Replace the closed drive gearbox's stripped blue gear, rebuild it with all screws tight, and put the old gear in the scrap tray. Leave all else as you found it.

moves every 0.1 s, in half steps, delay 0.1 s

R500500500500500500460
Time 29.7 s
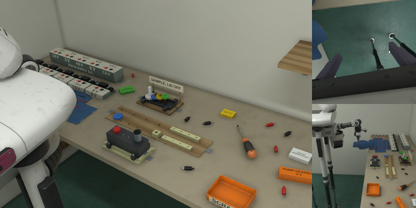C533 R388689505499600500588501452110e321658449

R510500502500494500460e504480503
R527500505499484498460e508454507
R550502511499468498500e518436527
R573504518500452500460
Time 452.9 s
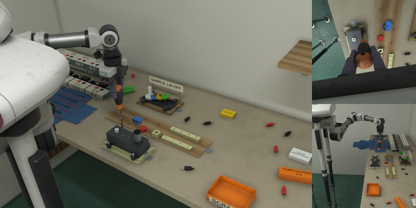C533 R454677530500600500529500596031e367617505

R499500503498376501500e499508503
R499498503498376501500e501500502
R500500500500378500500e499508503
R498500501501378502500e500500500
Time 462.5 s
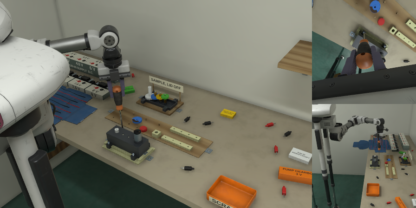C533 R454678529500600500596500527031e366628508

R501500502501376502500
R501500502501376502500
R501498502500378500500
R499498503500378500500e499482494
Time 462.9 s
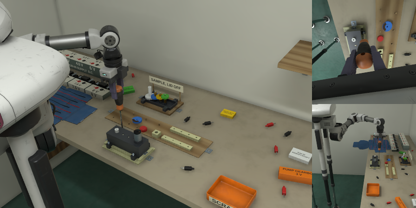C533 R454678530500600500539500592031e366620506

R498500501498376501500e499494498
R498500501498376501500e499496498
R499500503500376500500e500502500
R498500501501378502500e501494497
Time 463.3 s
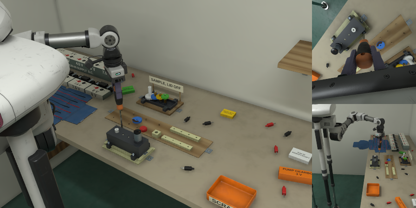C533 R454678530500600500452500588031e366617505

R498500501499378503500e501504502
R497498499498376501500e499498498
R497500499500376500500e498506501
R497502499501376502500e500500500
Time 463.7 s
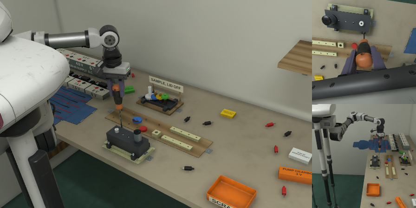C533 R454678530500600500402500518031e366618505

R499504498499376503500e501502502
R499506498498386501500e499508503
R499508498
R500510500500496500500
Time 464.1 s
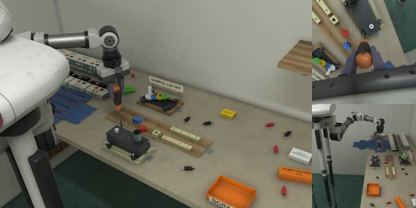C533 R453679530500600500423500436031e366618505

R503508501500548500500
R501508502500582500500
R501506502500606500500
R500506500502618499500e498524505
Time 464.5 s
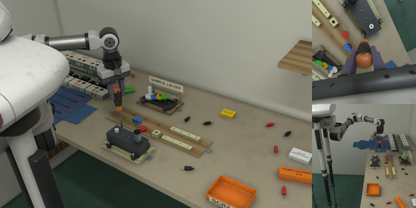C533 R454680530500600500410500455031e366622506

R500506500502624499500
R501506502500626500500
R501506502500626500500
R501506502502616499500
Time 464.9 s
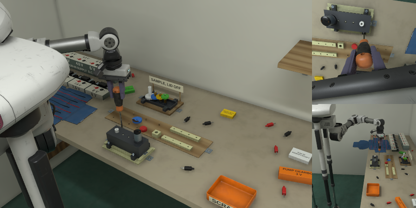C533 R454680530500600500408500540031e366627508

R498506501502574499500
R499506503500530500500
hold
hold
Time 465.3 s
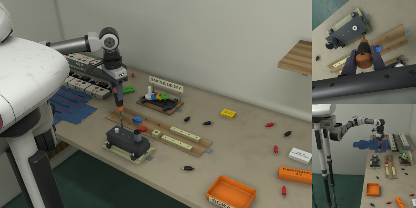C533 R454680530500600499443501582031e366631509

R499506498503550501500
R501506497502600499500
R501506497502622499500
R501506497502624499500
